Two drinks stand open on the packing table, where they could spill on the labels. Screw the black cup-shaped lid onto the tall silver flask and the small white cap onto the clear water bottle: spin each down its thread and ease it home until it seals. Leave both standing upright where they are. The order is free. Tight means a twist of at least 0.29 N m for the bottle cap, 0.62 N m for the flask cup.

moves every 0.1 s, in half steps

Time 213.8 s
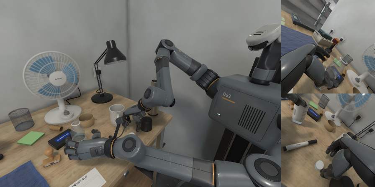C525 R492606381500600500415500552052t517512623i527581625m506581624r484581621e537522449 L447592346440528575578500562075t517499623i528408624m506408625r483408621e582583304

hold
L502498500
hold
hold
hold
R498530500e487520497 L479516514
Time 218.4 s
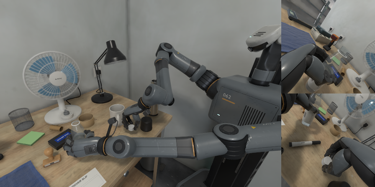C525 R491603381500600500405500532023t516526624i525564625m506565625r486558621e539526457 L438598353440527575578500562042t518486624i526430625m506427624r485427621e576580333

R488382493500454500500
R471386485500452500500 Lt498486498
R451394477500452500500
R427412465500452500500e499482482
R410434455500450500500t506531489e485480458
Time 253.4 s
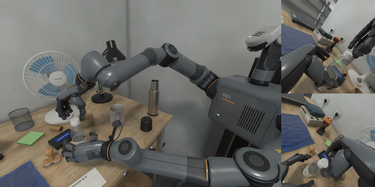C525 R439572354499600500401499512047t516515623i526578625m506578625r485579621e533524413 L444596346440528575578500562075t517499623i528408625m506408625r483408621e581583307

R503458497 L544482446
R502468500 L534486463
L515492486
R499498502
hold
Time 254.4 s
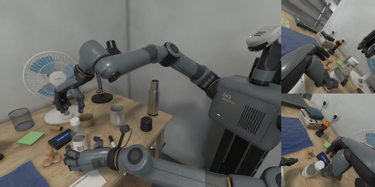C525 R440564353499600500401499512047t516515623i526578625m506578625r485579621e534523412 L452592336440527575578500562075t517499623i528408625m506408625r483408621e586582295

hold
L502498500
hold
R502500501t501498500i500502500m500502499r500502500 L504498499500502500500t500502500i500498500m500498500r500498500
R527498516500510500500t501492500i501508500m500508499r499508500 L525488494502510500500t500507500i501492500m500492500r499492500
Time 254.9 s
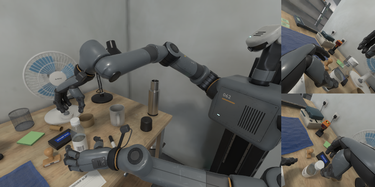C525 R440564354499600500401499512047t517515623i526579625m506579625r485579621e534523412 L452592336441527576579500562076t517500623i528407625m506407625r483407621e587582294

R554494536500520500500t500487500i501513500m500513500r499513500e523450552 L555474488504522501500t500512499i501492500m500487500r499490500
R581490552500528500500t500483500i502516500m500516500r499515500e527448576 L582460481506532500500t500511498i501492499m500488499r499489500
R598488560500532500500t500487500i501512500m500513500r499512500e527458584 L598452479508536500500i501494499m500493500
R601490563500534498500t500492500r499507500 L602452478508540500500
R601492565501534498500 L602454480508542500500i500498499
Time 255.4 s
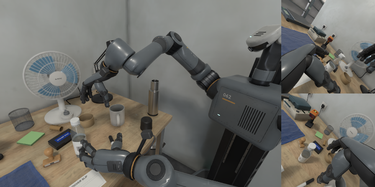C525 R458562365498600500406498533085t517496623i528597625m506597624r483597621e541512431 L471583333460523589591498542096t516512622i529395624m506393625r482394621e600569275

R601492565501536498500i500501500e525488574 L604452478508542500500
R603490565501536498500 L606450477508544500500
R603488565501536498500 L604448480508544500500
R603490565501536498500 L605450482508544500500
R603494565501536496500e533496558 L603452484508544500500
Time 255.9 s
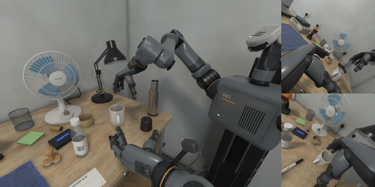C525 R485560382498600500421499562088t517494623i528599625m506599624r483598621e548509450 L499570328496516599600497505096t516513621i529398625m506393625r482394621e614555266

R601498565501536496500e535500555 L605452490508544500500
R591518559501536498500e524508547 L599458510508542500500
R579540552501534498500e514514538 L591468533508540500500
R552558534501530498500e502510518 L568482551508536500500
R523566517501524498500 L545496557506528500500
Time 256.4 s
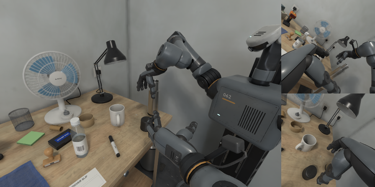C525 R510567398499600499447500584088t517495623i528599625m506599624r483598621e554512462 L528559332534508594594499466096t516513621i529398625m506393625r482394621e621551264

R505546505501514498500 L522502540504518501500
R502518500
hold
hold
R500498500
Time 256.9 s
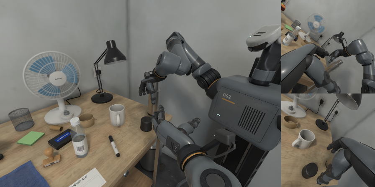C525 R512573399499600500452500588088t517495623i528599625m506599624r483598621e553512461 L531559337541507591591500459096t516513621i529398625m506393625r482394621e619551264

hold
R496500501
R496500501 L499502502
hold
L499500502
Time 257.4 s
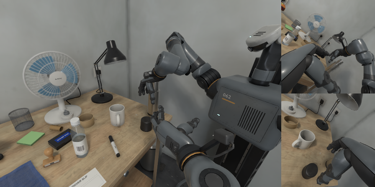C525 R511573399500600500452500588088t517495623i528599625m506599624r483598621e553512461 L531559338541507591591500459096t516513621i529398625m506393625r482394621e619551264

hold
hold
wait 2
R500506500e501504498 L500506500e500506500
R500520500e501518498 L500520500e500518500
R500536500e500534498 L500536500e500534500
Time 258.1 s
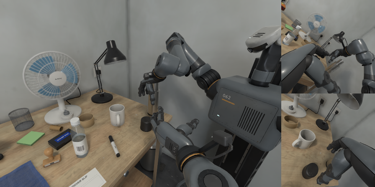C525 R511575399500600500452500588088t517495623i528599625m506599624r483598621e553514461 L531560338541507591591500459096t516513621i529398625m506393625r482394621e619553264

R500548500e498544499 L500548500e500544500
R500552500e498546499 L500552500e500548500
R500550500e498546499 L500550500e500548500
R500544500e498544500 L500544500e500544500
R500538500e500540500 L500540500e500540500
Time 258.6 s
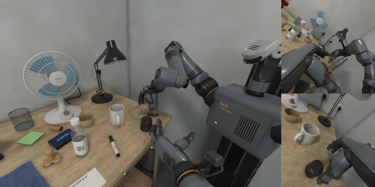C525 R511589399500600500452500588088t517495623i528599625m506599624r483598621e552526461 L531574338541507591591500459096t516513621i529398625m506393625r482394621e619565264

R500538500e502538500 L500538500e500538500
R500540500e500540500 L502538500e500540500
R500536500e500540500 L502536500e502540500
R500526500e502538501 L500528500e502534500
Re504522501 Le500520500
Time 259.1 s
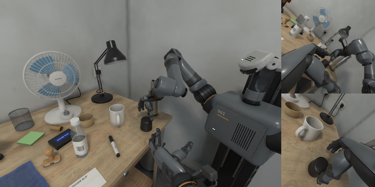C525 R511598399500600500452500588088t517495623i528599625m506599624r483598621e553536461 L531584338541507591591500459096t516513621i529398625m506393625r482394621e619576264

R500502502
R502500501
hold
hold
hold
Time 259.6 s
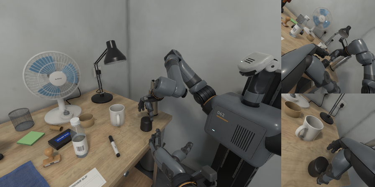C525 R511598399500600500452500588088t517495623i528599625m506599624r483598621e553537461 L531584338541507591591500459096t516513621i529398625m506393625r482394621e619576264

hold
hold
hold
hold
hold
hold
R500500500
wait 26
R499530504
R500558508
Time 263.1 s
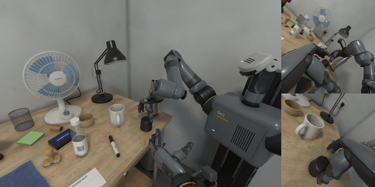C525 R511601399500600500452500588088t517495623i528599625m506599624r483598621e552537461 L531584338541507591591500459096t516513621i529397624m506393625r482394621e619576264

R500564506
R499550502
R502530500
hold
hold
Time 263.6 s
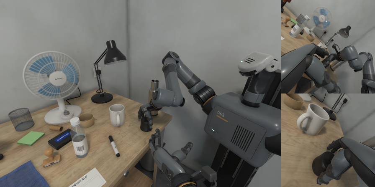C525 R511612400500600500452500588088t517495623i528599625m506599624r483598621e550540461 L531584338541507591591500459096t516513621i529397624m506393625r482394621e619576264

hold
hold
hold
hold
R502498501
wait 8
Rt500503500i500498500m500497500r500498500
R500500500t500506500i500495500m500495500r500495500
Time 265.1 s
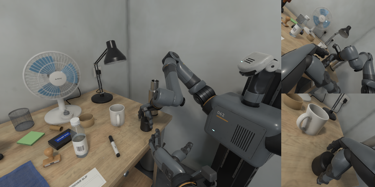C525 R511611400500600500452500588087t517495623i528598625m506598624r483598621e550540461 L531584338541507591591500459096t516513621i529396624m506393625r482394621e619576264

Ri500495500m500495500
Rt500505500i500495500m500495500r500495500
Rt500505500i500495500m500495500r500495500
Rt500505500i500495500m500495500r500495500
R500500500t500505500i500495500m500495500r500495500
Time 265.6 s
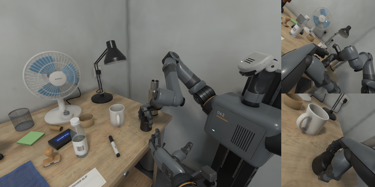C525 R511611400500600500452500588069t517504624i527590625m506590624r484590621e550540461 L531584338541507591591500459096t516513621i529396624m506393625r482394621e619576264

Rt500505500i500495500m500495500r500495500
Rt500505500i500495500m500495500r500495500
Rt499500500i500495500m500500501r500495500
Rt500512500i500494500m500497500r500496500
Rt502528497i499487499m500493499
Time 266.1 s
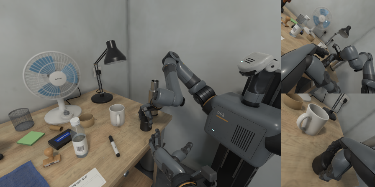C525 R511611400500600500452500588063t516507624i527585625m506586625r484582621e550540461 L531584338541507591591500459096t516513621i529396624m506393625r482394621e619576264

R500496500500498500500t504542491i498479497m500488497 L500500502
R500474500500480500500i498478497 L498500517500498500500
R500448502500456500500t504539491i498476497m500485498r500497500 L495500536
R503426505500440500500m500484498 L491500556498496500500
R504414507500430498500t505538491e525560574 L488500569498494500500
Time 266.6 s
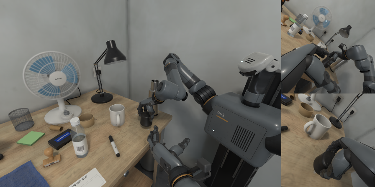C525 R511602400500600500430500571058t516511624i527584625m506588625r484580621e554544470 L529584344540507591592500460096t516513621i529396624m506393625r482394621e617577265

R502410510500426498500m500483497r500494499 L487500578500492500500
R502412516500426500500 L484502584500490500500
R506410517500424500500 L486504590500490500500
R507412521500424500500 L486502592500492500500
R508414523500424500500 L484502593500492500500
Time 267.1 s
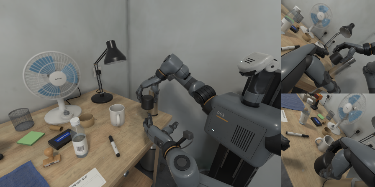C525 R512580404500600500401500516057t517511624i527582625m506587624r485579621e561561485 L525585365534507594594500466096t516513621i529395624m506393625r482394621e608579269

R508414525500426500500 L482502593500490500500
R509414527500426500500e518514514 L484502593500490500500
R509414529500424500500 L486502592500490500500
R510418532500424500500 L487502594500490500500
R514420540500424500500 L487502594500490500500
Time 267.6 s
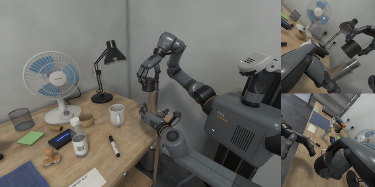C525 R515557411500600500414500449057t517511624i527582625m506587624r485579621e565565489 L521585390526507596597500474096t516513621i529395624m506393625r482394621e596586278

R518438555500426500500 L492502591500492500500
R523456568500426500500 L497504587500492500500
R528480578500426500500 L502502580500492500500
R526500580500426500500 L505502569500492500500
R521518567500436500500 L505504554500494500500
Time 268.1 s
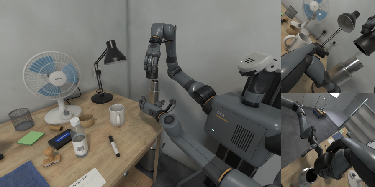C525 R521545428500600499466499406057t517511624i527582625m506587624r485579621e566567490 L519586413519507598598499481096t516513621i529395624m506393625r482394621e586595291

R516530546502448500500 L506502542500496500500
R508524523502468500500 L504502524500496500500
L502500508
hold
R501500498
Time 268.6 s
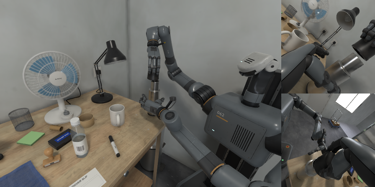C525 R523550437500600499498499400057t517511624i527582625m506587624r485579621e567570491 L520587421516507598599499484096t516513621i529395624m506393625r482394621e584599296

hold
hold
L502500500
hold
hold
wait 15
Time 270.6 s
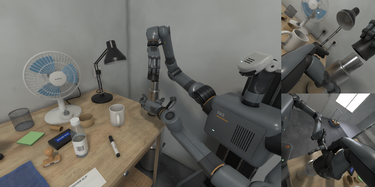C525 R523550437500600500498500400057t517511624i527582625m506587624r485579621e567570491 L520587421516507598599499484096t516513621i529395624m506393625r482394621e584599295

L501498504
L503500528
L504502557
L508504572
L509504570
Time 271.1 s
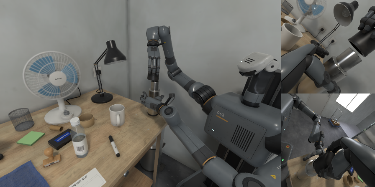C525 R523550437500600500498500400057t517511624i527582625m506587624r485579621e567570491 L521587433517507598599499483096t516513621i529395624m506393625r482394621e580602303

L510504557
L509502543
L504502524
L502500508
hold
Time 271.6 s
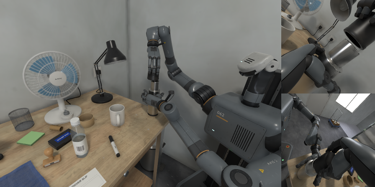C525 R523550437500600500498500400057t517511624i527582625m506587624r485579621e567570491 L522588440516507598599499484096t516513621i529395624m506393625r482394621e578605312

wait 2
L500500500
hold
Lt500489502i500503501m500504500r500503500
Lt500488502i500505501m500505500r500504500
Rt503539490i499480496r500495500 Lt500489502
Lt500498501i500503500m500504500r500504499
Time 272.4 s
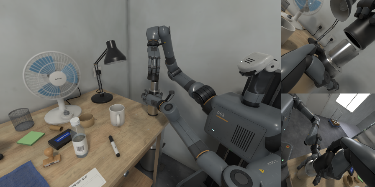C525 R523550437500600500498500400057t517511624i527582625m506587624r485579621e567570491 L523588440516507598599499484086t517503623i528403626m506397625r482397622e578605312

Lt500501500i500499498m500504499
Li500498498m500504500r500504500
Lm500505500r501506500
Li500502499m500505500
Li500505500m500505500r500505500
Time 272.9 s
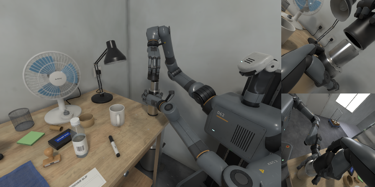C525 R523550437500600500498500400057t517511624i527582624m506587624r485579621e567570491 L522588440516507598599499484085t516504623i528403625m506403625r483404621e578605312

Li499505500m500505500r500505500
Li499506500m500505500r500505500
Li500505500m500505500r500505500
Li500505500m500505500r500505500
Li499505500m500505500r500505500
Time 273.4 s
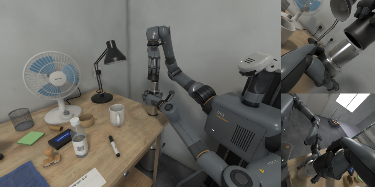C525 R523550437500600500498500400057t517511624i527582624m506587624r485579621e567570491 L522588440516507598599499484076t516504623i527413625m506412625r484413621e578605312

Li500505500m500505500r500505500
Li500505500m500505500r500505500
Li500505500m500505500r500505500
Li500505500m500505500r500505500
Li500505500m500505500r500505500
